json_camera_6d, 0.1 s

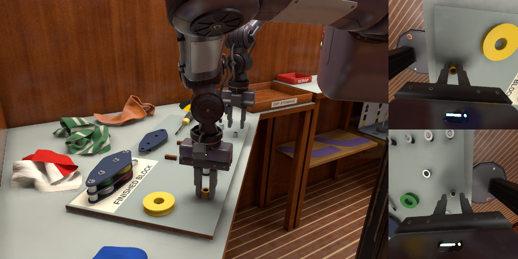R 143 -18 998, 0 93 37, 96 11 -26, 31. L 26 143 678, 0 93 37, -96 -10 27, 21. Base. Camera 416, 0 -93 -37
{"right": {"position": [0.143, -0.018, 0.998], "rotation": [0.282, -0.355, 0.891, 0.959, 0.107, -0.261], "gripper": 0.031}, "left": {"position": [0.026, 0.143, 0.678], "rotation": [-0.286, 0.351, -0.892, -0.958, -0.104, 0.266], "gripper": 0.021}, "base": [0.000, 0.000, 0.000]}

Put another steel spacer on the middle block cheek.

{"right": {"position": [0.142, -0.018, 0.996], "rotation": [0.282, -0.356, 0.891, 0.959, 0.107, -0.261], "gripper": 0.031}, "left": {"position": [0.026, 0.143, 0.678], "rotation": [-0.286, 0.350, -0.892, -0.958, -0.105, 0.266], "gripper": 0.010}, "base": [0.000, 0.000, 0.000]}
